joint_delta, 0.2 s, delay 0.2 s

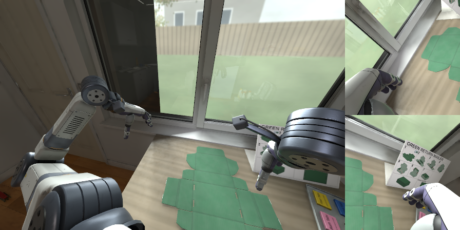R joints 103 18 -79 117 -110 103 -85, 451 18 1106, 0 0 -100, 100 0 0, 96, tips 15 -12 123, 21 106 124, 4 106 125, -13 107 122, -28 104 102. L joints -39 63 86 134 92 -100 18, 300 442 1110, 0 0 -100, -100 0 0, 96, tips 15 12 123, 21 -106 124, 4 -106 125, -13 -107 122, -28 -104 102. Torso joints 678. Base. Head 44 30. Camera 114 62 1414, 62 60 -50, 70 -72 0

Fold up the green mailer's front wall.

R500500500500499499500500 L499502499499500500501500 B548416623
